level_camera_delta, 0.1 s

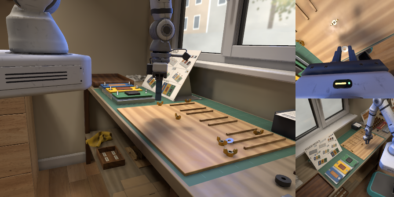R 46 168 707, 0 100 0, -6 0 -100, 21. Base. Camera 270, 1 24 97, 100 -5 0

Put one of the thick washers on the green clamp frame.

R468500547501500500479 B500500500
